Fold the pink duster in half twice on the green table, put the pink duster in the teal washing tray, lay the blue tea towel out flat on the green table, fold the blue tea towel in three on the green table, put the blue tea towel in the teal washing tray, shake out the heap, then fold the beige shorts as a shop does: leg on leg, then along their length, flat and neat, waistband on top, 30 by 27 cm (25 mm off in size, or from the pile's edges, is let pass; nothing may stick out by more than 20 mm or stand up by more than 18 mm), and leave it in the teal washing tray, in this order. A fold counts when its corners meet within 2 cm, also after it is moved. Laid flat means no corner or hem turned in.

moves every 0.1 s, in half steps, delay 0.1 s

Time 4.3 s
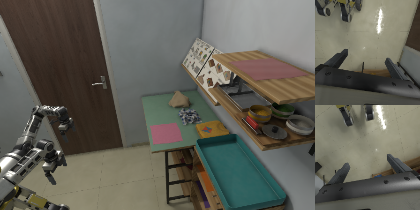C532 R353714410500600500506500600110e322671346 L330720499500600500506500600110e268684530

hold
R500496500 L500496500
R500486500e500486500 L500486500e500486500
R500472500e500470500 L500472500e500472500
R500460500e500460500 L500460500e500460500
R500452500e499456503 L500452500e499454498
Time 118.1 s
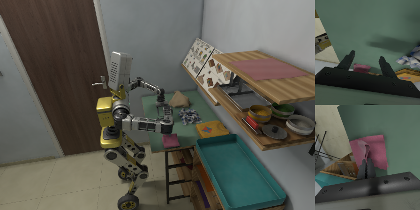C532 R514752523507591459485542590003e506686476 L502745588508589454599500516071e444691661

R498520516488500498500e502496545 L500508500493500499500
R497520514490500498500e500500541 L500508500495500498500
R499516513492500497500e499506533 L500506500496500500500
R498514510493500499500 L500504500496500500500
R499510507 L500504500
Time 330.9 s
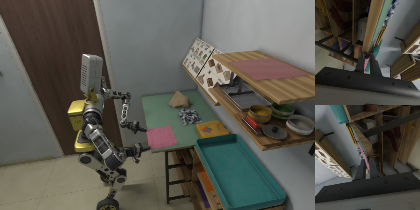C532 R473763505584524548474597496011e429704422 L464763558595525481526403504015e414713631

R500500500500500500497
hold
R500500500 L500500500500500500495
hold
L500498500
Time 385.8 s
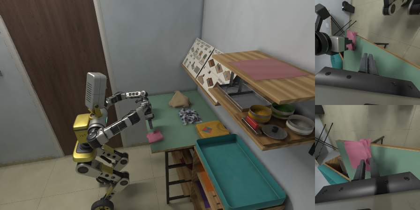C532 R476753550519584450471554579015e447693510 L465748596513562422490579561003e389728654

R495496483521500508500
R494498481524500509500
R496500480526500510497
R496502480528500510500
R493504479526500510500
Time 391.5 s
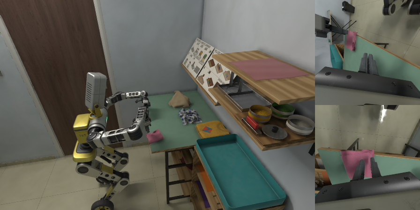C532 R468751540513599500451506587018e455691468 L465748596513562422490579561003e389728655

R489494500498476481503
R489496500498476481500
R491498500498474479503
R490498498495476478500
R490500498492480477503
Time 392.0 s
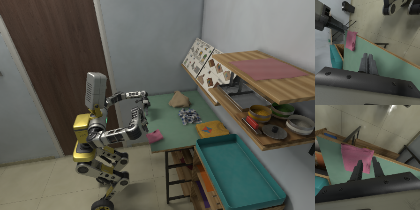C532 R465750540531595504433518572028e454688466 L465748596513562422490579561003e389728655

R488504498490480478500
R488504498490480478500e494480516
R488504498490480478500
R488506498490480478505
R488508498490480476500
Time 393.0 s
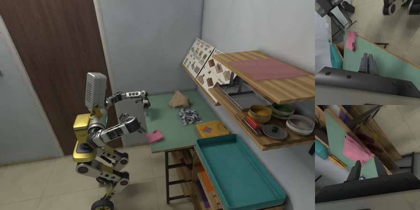C532 R459752540566574508429559537039e452682476 L465748596513562422490579561003e389728655

R494510501489484474500
R496510502489488474500
R498512501487490475500
R497514499486490473504
R496516500485490471500
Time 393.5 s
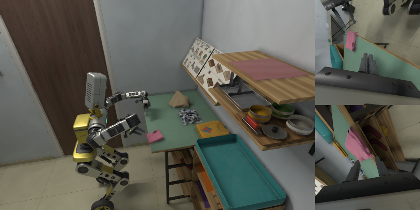C532 R458755540581558512441578520044e451682488 L465748596513562422490579561003e389728655

R496516502486490473500e486512567
R499516503486490473500
R498516501486492473504
R498514501486492473500
R503512501487490475500
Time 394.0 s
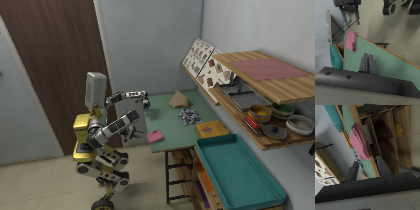C532 R457760540592537514462593504052e448687506 L465748596513562422490579561003e389728655

R521514504491494484500e498522516
R538514507497498493500e515518485
R544508507e517506473
R540502507500500500497
R531500506500500500497
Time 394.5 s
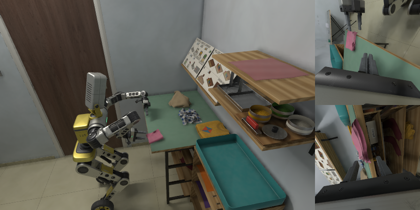C532 R464763541595525516475597496052e448692508 L465748596513562422490579561003e389728655

R523498503e509498481
R512498502e507502486
Re504500494
R500500500
hold
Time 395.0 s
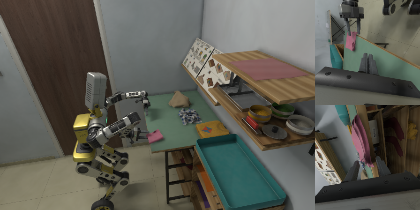C532 R469763542595525516475597496049e449691505 L465748596513562422490579561003e389728654

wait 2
R500498500500500500492
hold
R500496500500500500482
R498496501
R497496499500500500485
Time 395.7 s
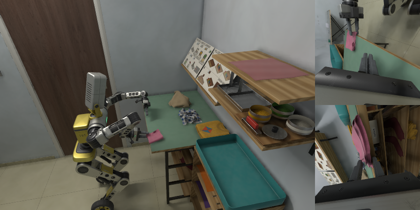C532 R469762542595525516475597496030e449691505 L465748596513562422490579561003e389728654

R496498500
R496500500500500500493
hold
R497504499500500500495
hold
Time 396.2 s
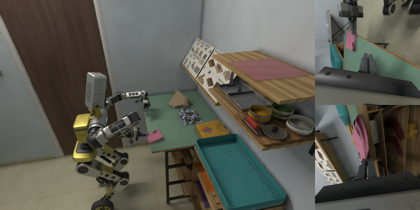C532 R468762542595525516475597496006e449691505 L465748596513562422490579561003e389728654

R500504500
hold
hold
R500504500
hold
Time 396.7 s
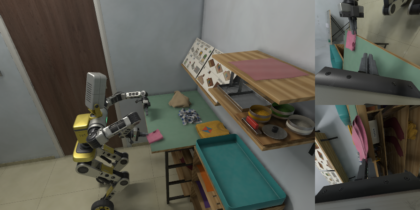C532 R468762542596525516475597496004e449691505 L465748596513562422490579561003e389728654

hold
R500502500499500503500
hold
hold
hold
R500502500501500502510
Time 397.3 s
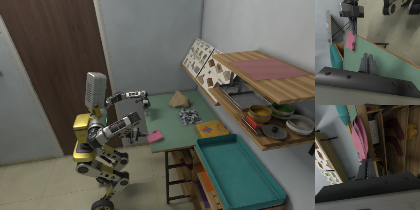C532 R468762542595525516475597496004e449691505 L465748596513562422490579561003e389728654

R500502500501500502505
R500502500501500502514
R500498500500500500500
hold
hold
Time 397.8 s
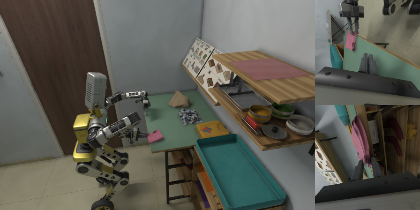C532 R468763542595526516475597496024e449691505 L465748596513562422490579561003e389728654

R500500500500500500506
hold
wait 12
R497502499
R493506499
R493512499
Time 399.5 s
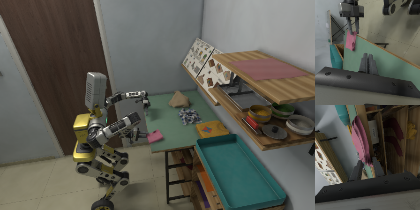C532 R468763542595526516475597496030e449691505 L465748596513562422490579561003e389728654

R493518499
R496520500
R498518501e507524497
R500514500e510526489
R500510500e509520490
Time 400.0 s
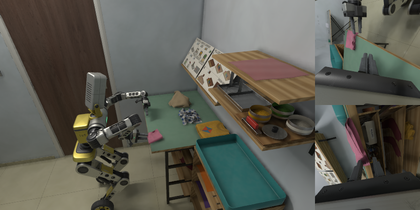C532 R466767542595526516475597496030e450697506 L465748596513562422490579561003e389728654

hold
R500502500
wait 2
R502496499
R502492499
R500486500
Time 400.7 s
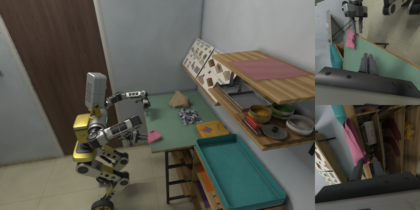C532 R466768542595526516475597496030e451699505 L465748596513562422490579561003e389728655

R501482502
R505482502
R507484501
R507488501
R504492500
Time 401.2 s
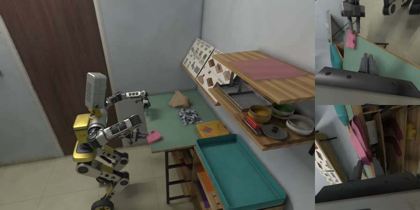C532 R467764542595526516475597496030e451695503 L465748596513562422490579561003e389728655

R503496501
hold
hold
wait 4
R492500497500500500517
R483502496500500500532
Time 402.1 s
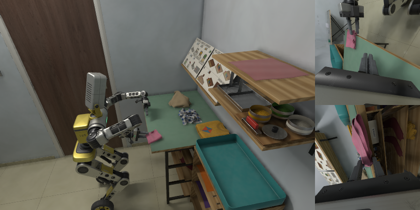C532 R468763542595526516475597496030e451694502 L465748596513562422490579561003e389728655

R481506497
R484506498
R490504498
R497502499
hold
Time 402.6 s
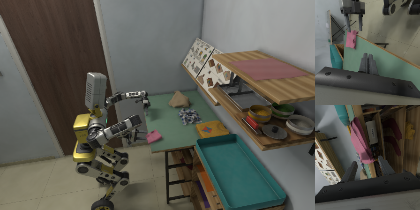C532 R464764542595526516475597496062e451696504 L465748596513562422490579561003e389728655

hold
hold
R504502500
R507504501500500500503
R510506502
R512504503
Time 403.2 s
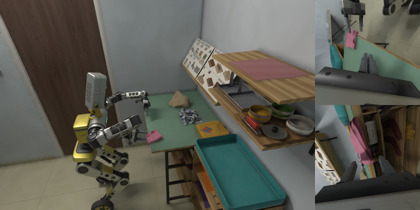C532 R465764542595526516475597496065e451697504 L465748596513562422490579561003e389728655

R514502503
R517500504500500500497
R517496504
R512494502500500500495
R500492500
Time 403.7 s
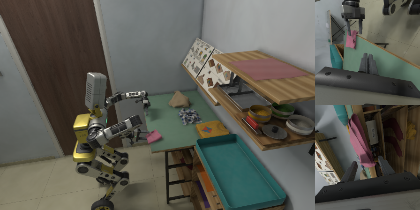C532 R469764542595526516475597496057e452696502 L465748596513562422490579561003e389728655

R491492500500500500492e496488506
R488490497e497490503
R486490497500500500491e497496503
R488492498
R491492500500500500492
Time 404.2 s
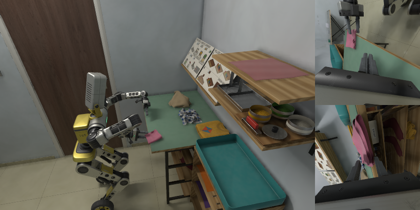C532 R467762542595526516474597496040e451694503 L465748596513562422490579561003e389728655

R496492500
R497492499
hold
R500498500
hold
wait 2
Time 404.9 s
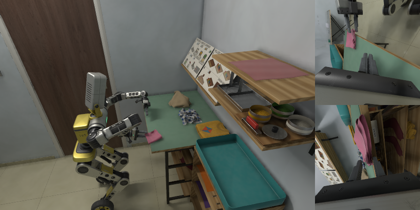C532 R466760542595526516475597496032e451693502 L465748596513562422490579561003e389728654

R500502500500500500497
hold
R497502499500500500497
R496504500500500500492
hold
R498504501500500500495
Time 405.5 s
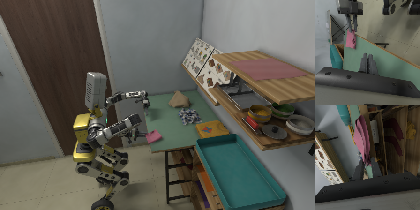C532 R465761542595526516475597496021e451693503 L465748596513562422490579561003e389728654

R496506500
R496506500500500500495
hold
R498502501500500500496
R498504501
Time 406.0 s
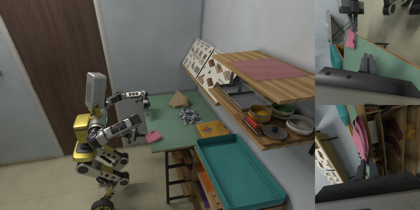C532 R464762542595526516475597496011e451695504 L465748596513562422490579561003e389728654

R498504501
hold
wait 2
R499502498
hold
hold
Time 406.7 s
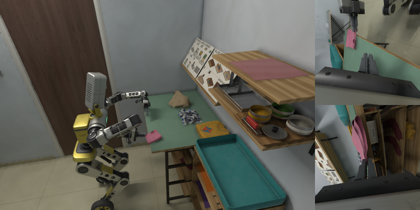C532 R464763542595526516475597496005e451695504 L465748596513562422490579561003e389728654

hold
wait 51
R502490499500494504500 L500498500504500498500
R506480499502488510500 L497496499508498499500
R512470497505484515500 L497494499511498500500
R513464494504482520500 L497494499513498501500
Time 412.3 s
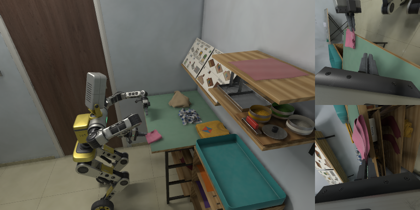C532 R465760542593530522470595495005e451691500 L464747596514565425490576564003e389727655

R517460493505480522500 L497492499516498502500
R518458492506480524500e481428391 L496494500518498501500
R521458489507478525500 L497494499517498499500
R521458489507478525500e469460368 L497494499517498499500
R520456487507480525500e466490362 L497492499520496500500
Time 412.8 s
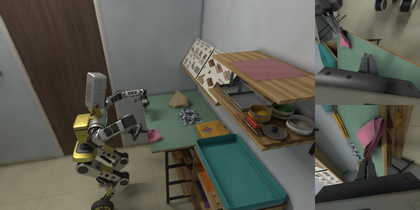C532 R470748539578547540451587493005e448673473 L464746596515575436488566574003e390725655

R522452486509480525500e462508368 L497492499522496501500
R524450485510482524500e459514385 L497492499522498501500
R525448483510484522500e457510410 L497492497523498499500
R522450480510484522500e455506426 L497492497523498499500
R517448475510484522500e455502441 L495490498524498500500
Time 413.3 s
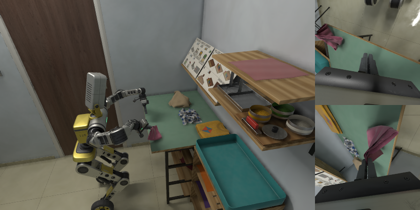C532 R476735535558559556434575490005e437673440 L463744595517587454486549586003e394721654

R515450469507488517500e460506448 L497492497524498500500
R515450463505492511500e468520451 L497492497522498499500
R512454458503496507500e472534451 L496494495519498498500
R510458452502496506500 L496494495519498498500
R509470446501496506500 L497494497521498498500
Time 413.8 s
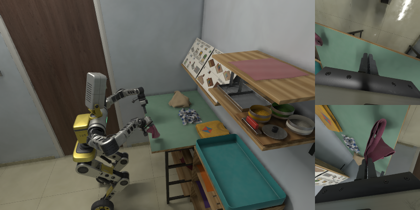C532 R480721525546562564426567489005e427678425 L462742594518595473484530594003e400718652

R509480441501496506500 L497494497519500498500
R510490437 L497494497517500499500
R509496435 L497494497515500500500
R508498433 L495496498513500499500
R509500435 L497498497511500500500
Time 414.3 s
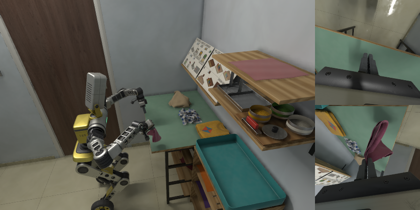C532 R483717508543562565425565488005e419689414 L461740594520597489484514598003e405715649

R509500435 L497498497511498500500
R508500433e466528478 L499498498513498499500
R506502434 L499498498511500500500
R506504434 L499500498509500500500e507486497
R504510439 L501500497506500499500
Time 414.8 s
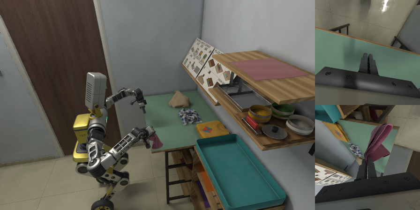C532 R485717489543562565425565487005e410698407 L460739593520598499483504599003e408713647

R502510449 L501500497504500500500
R500508461 L499500498504500500500e500486500
R502506471 L500500500504500498500
R502504484
hold
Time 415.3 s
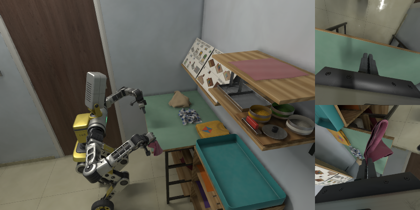C532 R485719478543563565425565488005e404705405 L460739593521598504484500599003e409709646

R500500500
hold
hold
hold
hold
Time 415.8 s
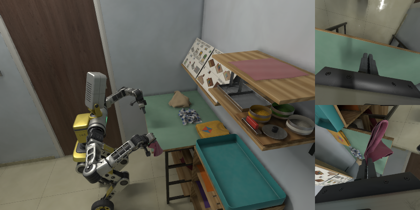C532 R485720478543563565425564487005e404705404 L460739593521598503484500599003e409709646

hold
R500496500 L500498500
R500488500 L500488500
R500474500e501478502 L500474500e500474500
R500460500e500462500 L500460500e500458500
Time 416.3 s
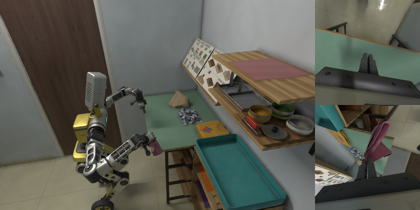C532 R485718478543563565425565487005e404705404 L460738593521598503484500599003e409709646

R500450500e503454501 L500450500e502454499
R500454500501500502500e502456499 L500452500e502456499
R500456500e500456500 L500456500e500456500
R498460501e500458500 L500460500e500458500
R500458500e500458500 L500458500e500458500
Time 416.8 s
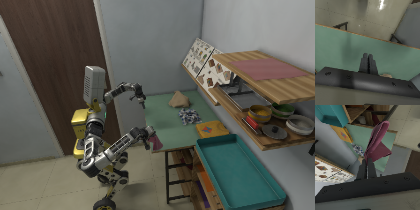C532 R485705478542563565424564488005e404693405 L460724593521598503484500599003e409697646

R500458500e500458500 L500460500e500458500
R500458500e500458500 L500458500e500458500
R500460500e500458500 L500460500e500458500
R500458500e500458500 L500458500e500456500
R500458500e498458501 L500460500e500458500
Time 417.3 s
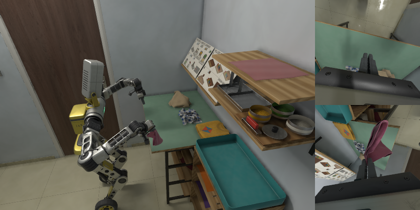C532 R485693478542563565424564488005e404682405 L460713593521598503484500599003e409685646

R500466500e497464499 L500466500e500464500
R500478500e497470499 L500478500e498472501
hold
hold
L500500500
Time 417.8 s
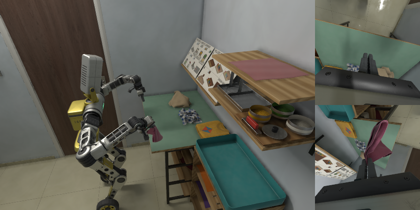C532 R485687478542563565424564488005e404673405 L460707593521598503484500599003e409677646

hold
hold
B501500500
B506500500
B518500500
B532500500
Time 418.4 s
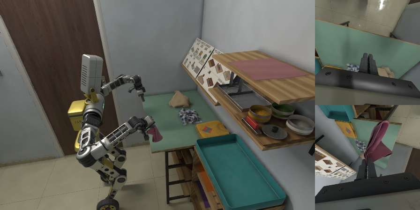C532 R486687478543563565424564488005e405673405 L461707593521598503484500599003e410677646

B545500500
B554500500
B558500500
B559500500
B557500500
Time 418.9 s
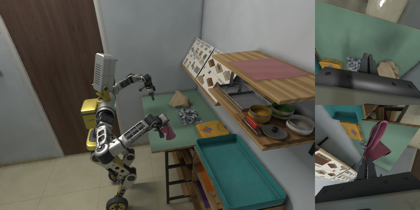C532 R511687482542563565424564488005e429673409 L485707597521598503484500599003e434677650

B550500500
B540500500
B527500500
B513500500
B504500506
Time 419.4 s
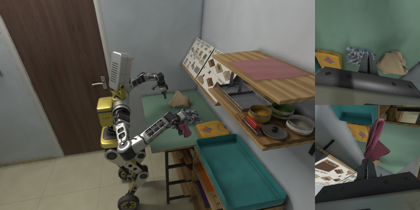C532 R536687486542563565424564488005e454673413 L510707601521598503484500599003e459677654

B504500519
B509500536
R503502503 L502502504 B515501550
R502500504 B518501560
R502500504 B519501565
